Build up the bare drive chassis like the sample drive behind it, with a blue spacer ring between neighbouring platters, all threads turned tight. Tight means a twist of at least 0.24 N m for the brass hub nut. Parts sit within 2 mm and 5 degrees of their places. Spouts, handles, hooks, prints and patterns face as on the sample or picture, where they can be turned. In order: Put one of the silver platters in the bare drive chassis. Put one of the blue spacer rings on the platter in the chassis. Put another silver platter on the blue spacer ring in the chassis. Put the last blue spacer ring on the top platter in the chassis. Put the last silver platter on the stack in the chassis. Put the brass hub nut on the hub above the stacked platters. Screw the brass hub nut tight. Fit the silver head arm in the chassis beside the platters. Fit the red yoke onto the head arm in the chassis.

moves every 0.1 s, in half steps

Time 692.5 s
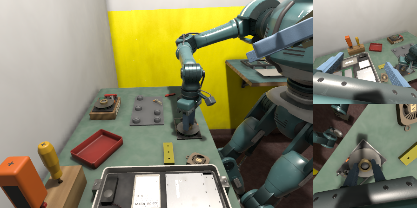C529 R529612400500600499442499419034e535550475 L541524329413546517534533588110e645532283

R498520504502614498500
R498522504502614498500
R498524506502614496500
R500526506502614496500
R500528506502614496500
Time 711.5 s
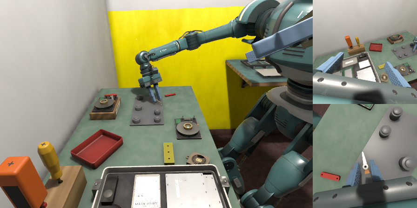C529 R499614460529591469427500432026e549553513 L541524329413546517535533588110e645531283

hold
hold
hold
hold
hold
R500496500
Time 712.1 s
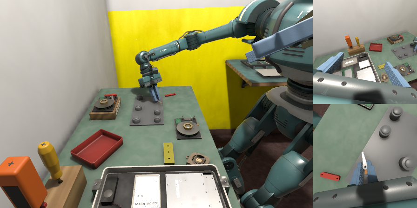C529 R499614460529591469427500432013e549553513 L541524329413546517535533588110e645531283

R500490500
R500480500
R500468500
R506458492
R519450477500504500500
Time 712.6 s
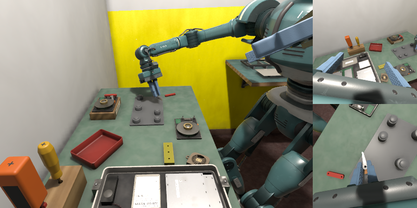C529 R500606459528591469426500432013e549550514 L541524329413546517535533588110e645531283

R536454455500508500500
R549466438500512500500
R559480424500516498500
R563492418500516498500
R565500419500516500500
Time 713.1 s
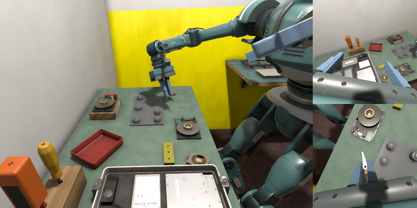C529 R513599443525591466419500441013e550550516 L541524329413546517535533588110e645531283

R565500419498516500500
R563502418498518500500
R561504422500518498500
R557512428500516498500
R549520438500512500500
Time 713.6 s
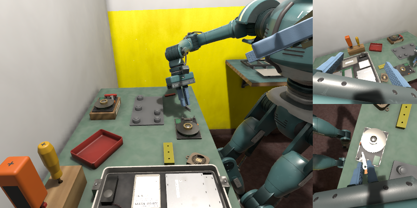C529 R529601422520591463411500454013e549554511 L541524329413546517535533588110e645531283

R538524451500510500500
R523520469
R513512484498502500500
R504506494
hold
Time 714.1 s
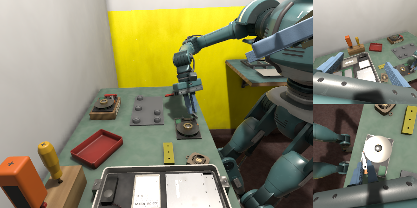C529 R536605414518590461409500458013e548558507 L541524329413546517535533588110e645531283

hold
hold
R500504502500502500500
R498508502
R500512500500502500500
R500516500500502500500
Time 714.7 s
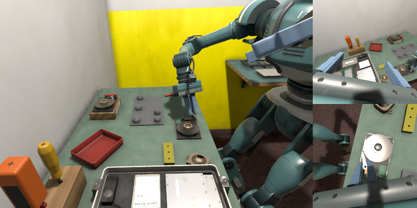C529 R535607414517590461409500459013e548559508 L541524329413546517535533588110e645531283

R500518500
R498518500
R500516500
R500518502
R500516500
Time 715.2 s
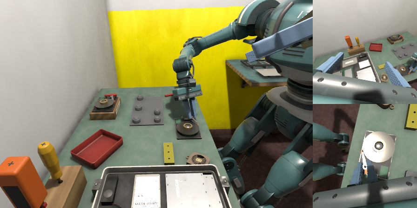C529 R535612414517590461408500460013e549561508 L541524329413546517535533588110e645531283

R500514500
hold
hold
R500502500500500500510
R500502500500500500504
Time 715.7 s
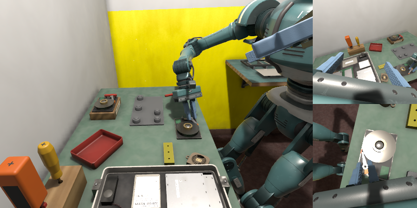C529 R535613414517590461409500460016e550561507 L541524329413546517535533588110e645531283

hold
hold
R500498500
R500494500
R498486500
R498476500
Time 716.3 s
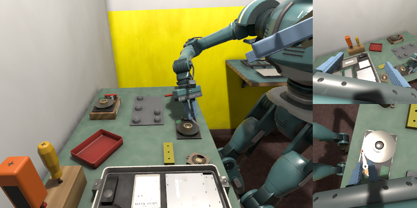C529 R535612414517590461409500460017e549561507 L541524329413546517535533588110e645531283

R498468504500502500513
R495464516500512500500
R491464532500522500500e511472536
R486470543500528500500
R484480547500532500500
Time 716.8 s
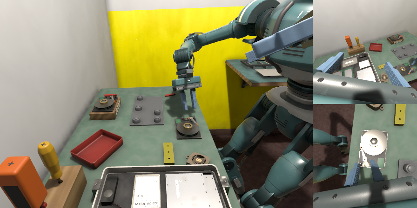C529 R533603420511590459404499473030e551555514 L541524329413546517535533588110e645531283

R484492547500534500500
R484498545500536500500
R484500547500538500500
R484500549498538500500
R482500551498538500500
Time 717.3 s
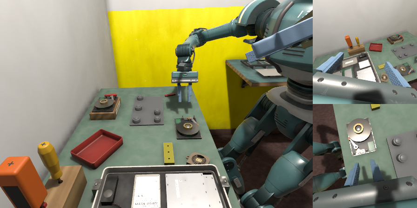C529 R529602433497590457400499506030e560551526 L541524329413546517535533588110e645531283

R484500551500538500500
R482500553500538500500
R482500553500538500500
R484500553500538500500
R484500553500538500500
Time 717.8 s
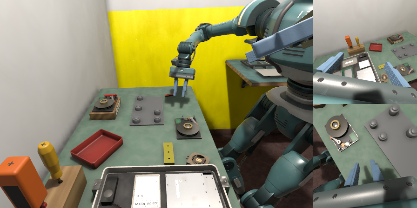C529 R524602446483590460407499537030e569545535 L541524329413546517535533588110e645531283

R482500553500538500500
R484500553500538500500
R484500553500538500500
R484500553500538500500
R484502547498536500500
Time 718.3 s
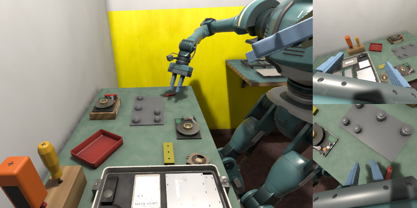C529 R520602460470590468426499567030e577539541 L541524329413546517535533588110e645531283

R486502543500536502500
R488504542500536502500
R488508542500534500500
R486516549500534500500
R484522557500532500500
